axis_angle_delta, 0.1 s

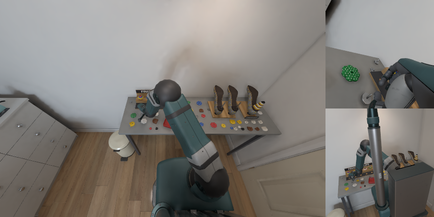R 563 363 44, 21 14 -97, 80 55 26, 7, tips 17 32 106, 18 63 108, 6 44 74. Base. Camera 15 174 802, 61 1 -79, 1 -100 0

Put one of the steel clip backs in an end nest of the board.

position: 0.5 0.1 -2.3; rotation: -0.02 0.00 -1.00 0.5; gripper: 0.7; thumb: 0.0 -0.1 0.0; index: 0.0 0.0 0.0; middle: 0.0 0.0 0.0
base: 0.0 0.0 0.0
